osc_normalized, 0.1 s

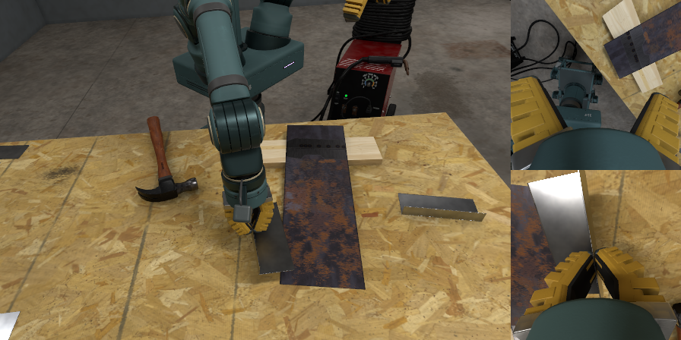R 609 -549 79, 10 -5 -99, -61 -79 -3, 0. L 544 -102 308, 0 0 -100, 0 -100 0, 87. Camera 894 -806 550, -53 52 -67, 73 68 -6

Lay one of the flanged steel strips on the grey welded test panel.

[0.077, 0.146, -0.013, 0.003, -0.003, -0.111, 1.00, 0.000, -0.001, 0.000, 0.000, 0.000, 0.000, -1.00]
